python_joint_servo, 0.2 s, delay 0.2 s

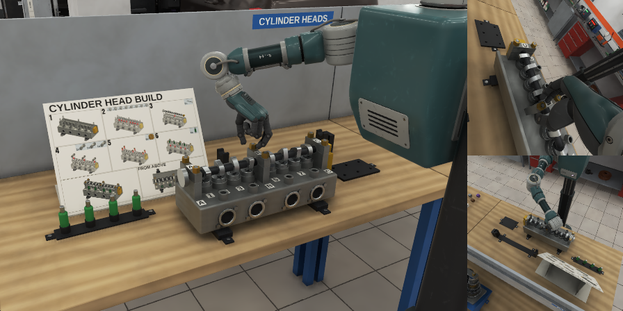R joints 82 -3 -101 55 -79 111 19, 510 52 181, 1 1 -100, -76 -65 -1, 30, tips 15 24 124, 23 69 126, 6 69 125, -10 40 66, -22 39 59. Torso joints 850. Base. Camera -424 635 640, 79 -45 -42, -48 -88 3
arm.servo_j([1.433, -0.056, -1.759, 0.952, -1.383, 1.944, 0.325])
arm.gripper.move(0.030)
arm.move_thumb(0.015, 0.024, 0.124)
arm.move_index(0.023, 0.069, 0.126)
arm.move_middle(0.006, 0.069, 0.125)
arm.move_ring(-0.010, 0.040, 0.066)
arm.move_little(-0.022, 0.039, 0.059)
torso.move(0.850)
base.move(0.000, 0.000, 0.000)

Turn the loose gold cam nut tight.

arm.servo_j([1.419, -0.067, -1.767, 0.928, -1.390, 1.938, 0.311])
arm.gripper.move(0.029)
arm.move_middle(0.007, 0.070, 0.126)
arm.move_little(-0.021, 0.040, 0.059)
